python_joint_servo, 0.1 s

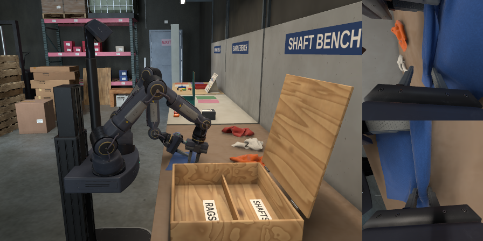R joints -24 50 -10 84 -8 65 -67, 470 -67 819, -23 0 -97, 97 -1 -23, 25. L joints -41 49 -12 135 -137 60 70, 461 76 837, 87 6 -49, -50 9 -86, 47. Torso joints 436. Base. Camera 410 -1435 1374, 0 97 -23, 100 -1 -1
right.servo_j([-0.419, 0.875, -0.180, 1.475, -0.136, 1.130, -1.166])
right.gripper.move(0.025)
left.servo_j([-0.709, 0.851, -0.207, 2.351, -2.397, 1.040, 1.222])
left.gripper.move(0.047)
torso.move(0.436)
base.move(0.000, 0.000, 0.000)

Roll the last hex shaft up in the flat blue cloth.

right.servo_j([-0.489, 0.814, -0.232, 1.599, -0.163, 0.970, -1.136])
right.gripper.move(0.000)
left.servo_j([-0.681, 0.753, -0.205, 2.326, -2.339, 0.832, 1.127])
left.gripper.move(0.048)
